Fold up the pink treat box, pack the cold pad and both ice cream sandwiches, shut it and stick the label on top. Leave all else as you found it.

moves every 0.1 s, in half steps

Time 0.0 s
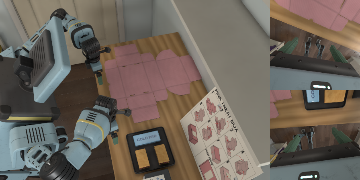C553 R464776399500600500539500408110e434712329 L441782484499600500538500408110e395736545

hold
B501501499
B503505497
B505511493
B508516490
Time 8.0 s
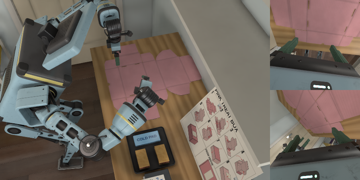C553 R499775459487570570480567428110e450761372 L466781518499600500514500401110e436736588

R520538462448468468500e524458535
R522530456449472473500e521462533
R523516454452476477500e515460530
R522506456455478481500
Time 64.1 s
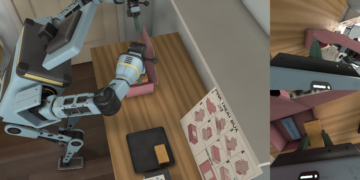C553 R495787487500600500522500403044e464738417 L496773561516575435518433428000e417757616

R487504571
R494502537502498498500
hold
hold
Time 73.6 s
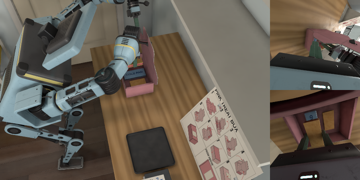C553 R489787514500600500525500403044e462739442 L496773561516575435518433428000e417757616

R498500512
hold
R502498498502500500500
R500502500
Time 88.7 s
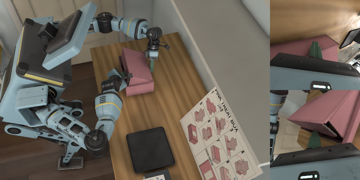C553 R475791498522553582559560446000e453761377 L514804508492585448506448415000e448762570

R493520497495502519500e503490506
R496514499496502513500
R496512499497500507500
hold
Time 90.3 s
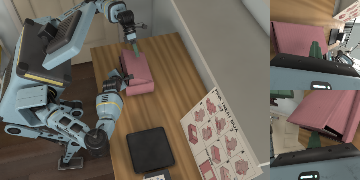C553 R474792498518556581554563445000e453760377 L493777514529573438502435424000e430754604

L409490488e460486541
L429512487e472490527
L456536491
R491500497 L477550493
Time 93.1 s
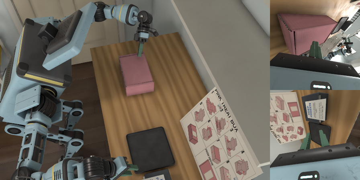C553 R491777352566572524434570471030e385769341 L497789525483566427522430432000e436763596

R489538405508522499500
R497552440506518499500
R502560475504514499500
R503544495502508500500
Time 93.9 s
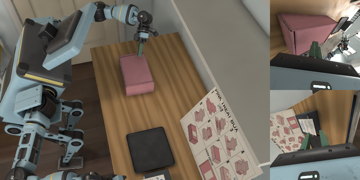C553 R490789341569571518432571483030e379770341 L497789525483566427522430432000e436763596

R510512500
R518528501498502500500
R527532504
R531524505500502500500
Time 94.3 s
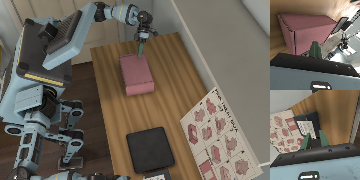C553 R495794341569571517431571483030e381769341 L497789525483566427522430432000e436763596

R537514506
R540506508
R532490509
R519474505
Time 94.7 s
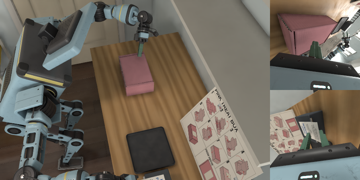C553 R502794343568571517431570484031e388767341 L497789525483566427522430432000e436763596

R509474503
hold
hold
R502500500500500498470
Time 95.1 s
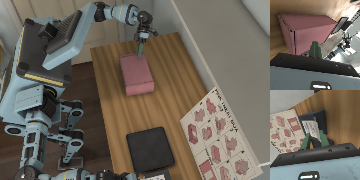C553 R503791343569571517431571483030e390767341 L497789525483566427522430432000e436763596

hold
hold
hold
hold
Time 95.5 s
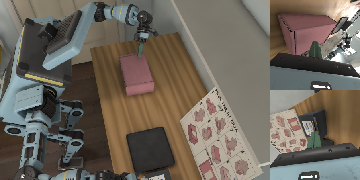C553 R502791343569571517431571483000e389767341 L497789525483566427522430432000e436763597

hold
R508488501
R512476502
R519462503
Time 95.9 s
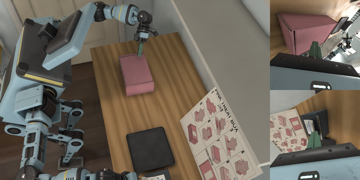C553 R504788343569571517431571483000e391766341 L497789525483566427522430432000e436763596

R521458505
R523438505
R524424510
R525416543500502500500
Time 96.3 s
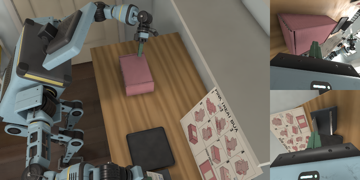C553 R509774346569570517431571484000e398763342 L497789525483566427522430432000e436763597

R526414577
R518438592498502500500
R509466598
R504482605
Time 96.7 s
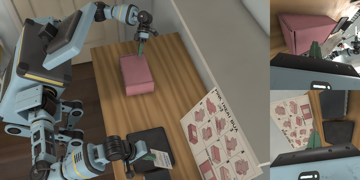C553 R512762366569571516431570484000e407759344 L497789525483566427522430432000e436763597

R502488615500500498500e524484510
R501490621e528478514
R499488624
R499488624
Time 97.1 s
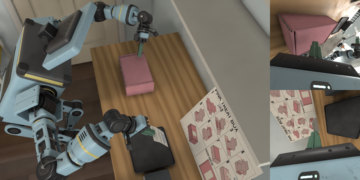C553 R512760393569571516431571484000e414755347 L497789525483566427522430432000e436763596

R501490623
R501490621
R497492624502502498500e561466539
R493496623e560462545
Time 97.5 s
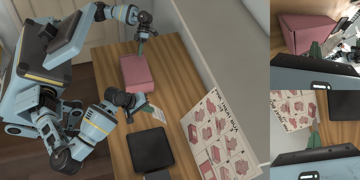C553 R511758420569570515431571485000e427749354 L497789525483566427522430432000e436763596

R487500622e561460553
R480506620
R476510619
R472514618
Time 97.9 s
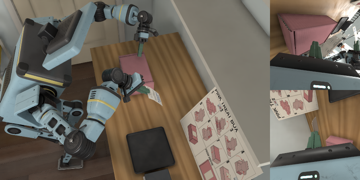C553 R507760446569571515431571485000e440741366 L497789525483566427522430432000e436763596

R468516620e557468578
R468518618e554468587
R468516618500500498500e551470595
R470516618e546472602
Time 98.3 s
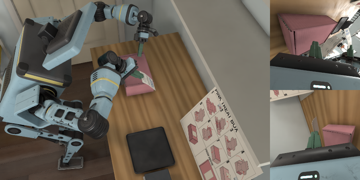C553 R500763469569571515431571484000e452735385 L497789525483566427522430432000e436763596

R468516620
R468516618
R469518616502500500500
R474514595
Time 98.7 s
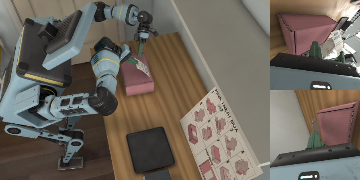C553 R493768498569571515431571485000e460731410 L497789525483566427522430432000e436763596

R480510570
R490504538e500492538
hold
hold
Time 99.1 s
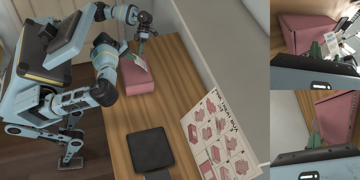C553 R491768505569571515431571485000e461730420 L497789525483566427522430432000e436763596

R500500498
R498506498
R487528494 L502500498
R476550490 L504500489
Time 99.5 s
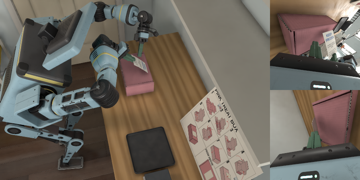C553 R489772504569571515431571485000e461731419 L497789524483566427522430432000e436763596

R476554492 L508502474
R479550493 L510504460
R479546495 L509510454
R477544495 L509512454
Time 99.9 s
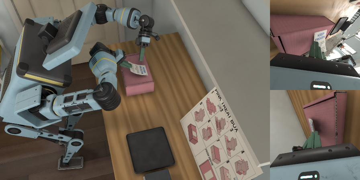C553 R484783502569571515431571485000e463736419 L499791516483566427522430432000e439764591

R479542497 L509518464
R486536498 L506522477
R491526497 L502524490
R496514499 L502524498
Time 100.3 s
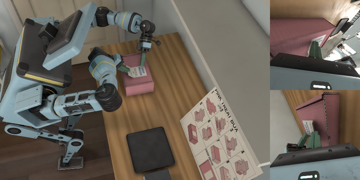C553 R482790502569571515431571485000e465739420 L500795511483566427522430432000e441766588

L500516500
R498502500500500500516
R500498500
R500494500
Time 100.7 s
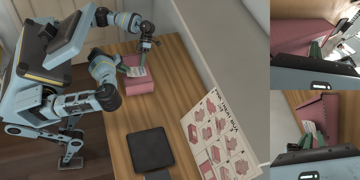C553 R481790502569570515431571485016e465740420 L500795511484565426522429433000e441767588

R498492498
R489492496e496486499
R475484494
R469476495
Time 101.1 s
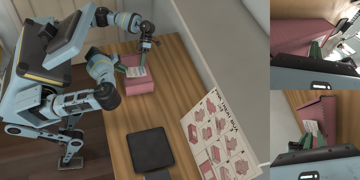C553 R477787501569570515431571485016e464737420 L500795511484565426522429433000e441767588

R479484497
R493494497
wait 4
R502500502
hold
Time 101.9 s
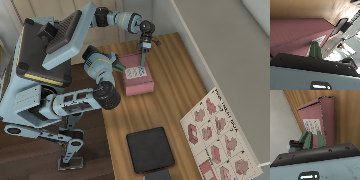C553 R475786500569571515431571485016e463736420 L500795511484565426522429433000e441767588

hold
hold
R542494508500500500484
R579492516
R590506518
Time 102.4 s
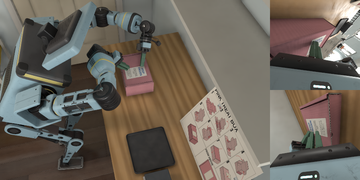C553 R484784502569571515431571485000e464737420 L500795511484565426522429433000e441767588

R580522518
R561538513
R542544508e507524505
R521542505e505518505
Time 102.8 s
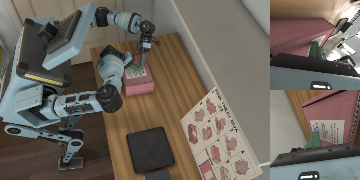C553 R497791505569571515431571485000e465742421 L500795511484565426522429433000e441767588

R507530503500498500500
R500516500
hold
hold
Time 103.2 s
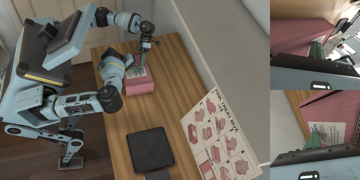C553 R498794505570570515432572485000e466744421 L500795511484565426522429433000e441767588

R490510498
R477506493
R454508491
R437508487
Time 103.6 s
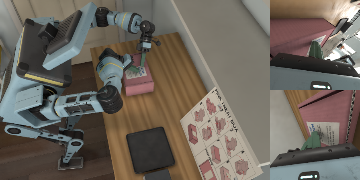C553 R494794504570569515432572485000e466743420 L500795511484565426522429433000e441767588

R433506486
R437506486
R460506490
R485504496
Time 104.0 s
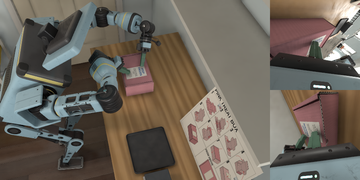C553 R482794502570570515432572485000e465742420 L500795511484565426522429433000e441767588

hold
hold
R494480499e494478499 L499488506
R491456491e490468489 L494466515
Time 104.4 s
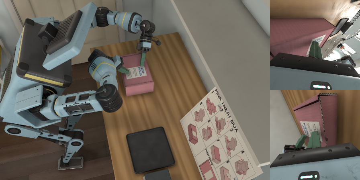C553 R481791501569571515431571485000e465741420 L500794512483566426522430432000e441766588

R497442470e486468464 L485450533
R506444446500500500540 L475450550500500500540
R515452427 L469456563
R520458418 L464460570500500500500e462480554
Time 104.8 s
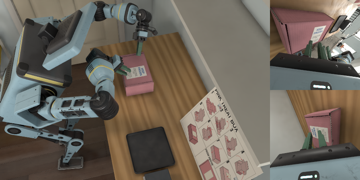C553 R483780489569570516431571485028e461735408 L494783524484566426522430432026e436762596

R521460416 L461464575e458480555
R519460416498502500500 L463466575
R517466429 L467474562
R514474445 L475478546
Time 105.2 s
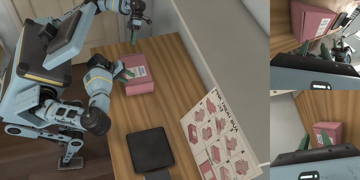C553 R486772472570570515431571485040e454735389 L487777538484566426522430432040e427759607

R509488468500500502500 L488488526
hold
hold
R500500502 L500502500
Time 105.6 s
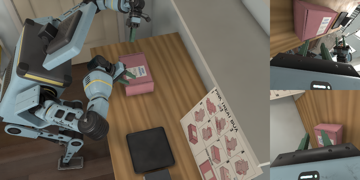C553 R487771470569571515431571485040e452736384 L486775540484566426522430432040e426759609

hold
hold
hold
hold
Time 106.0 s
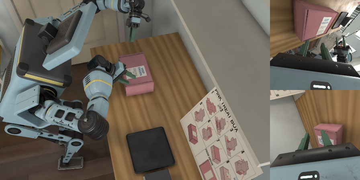C553 R487771470569571515431571485040e452736384 L486776540484566426522430432040e426759609

hold
hold
hold
hold
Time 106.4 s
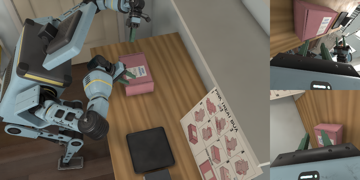C553 R487771470569571515431571485040e452736384 L486776540484566426522430432040e426759609

done
